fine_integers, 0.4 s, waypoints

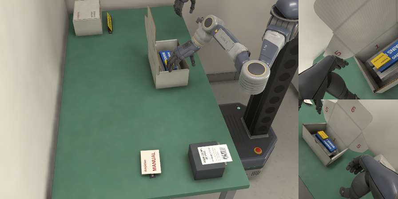R 358 -244 209, -1 0 -100, 94 34 -1, 50, tips 15 14 124, 21 79 126, 4 79 125, -12 80 121, -27 82 109. L 455 127 164, 0 0 -100, -100 -1 0, 96, tips 15 9 124, 21 -101 126, 4 -103 126, -13 -104 122, -28 -102 103. Base. Camera 719 1129 1019, -8 -69 -72, -99 13 -1
35849,-24359,20889,-17925,-25661,30,4980,1475,1423,12424,2052,7914,12572,393,7892,12480,-1196,8009,12114,-2747,8179,10922,45466,12695,16431,-22281,22142,-20,9600,1522,941,12371,2077,-10142,12563,379,-10316,12552,-1290,-10367,12188,-2760,-10219,10347,0,0,0

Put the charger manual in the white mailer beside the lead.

35820,-24337,20905,-17928,-25661,33,5015,1482,1432,12426,2054,7908,12575,396,7910,12484,-1193,8027,12116,-2754,8215,10954,45163,26517,16824,-22085,22359,-14,9600,1529,930,12442,2076,-10338,12558,383,-10336,12550,-1285,-10362,12193,-2760,-10235,10339,-5,3,-2
